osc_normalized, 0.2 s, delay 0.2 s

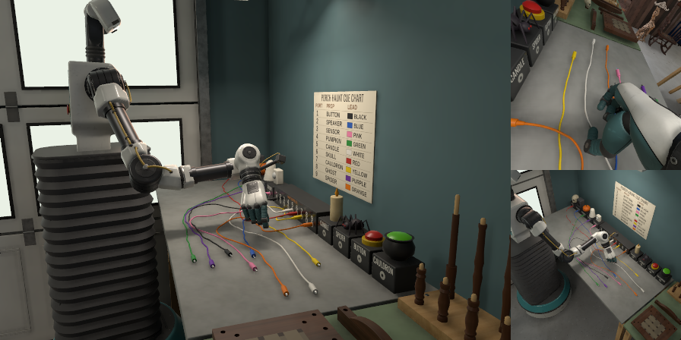R 406 -573 39, 22 -9 -97, -45 -89 -2, 19, tips 16 23 107, 17 71 108, 7 43 74, -10 40 66, -22 39 59. Base. Camera -75 -1548 419, 41 89 -19, 91 -42 -2

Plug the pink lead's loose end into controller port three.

[-0.171, -0.229, -0.017, 0.001, 0.008, -0.143, 0.59, 0.000, 0.000, 0.000, 0.000, 0.000, 0.000, 0.000, 0.000, 0.000, 0.000, 0.000, 0.000, 0.000, 0.000, 0.000, 0.000, 0.000, 0.000]
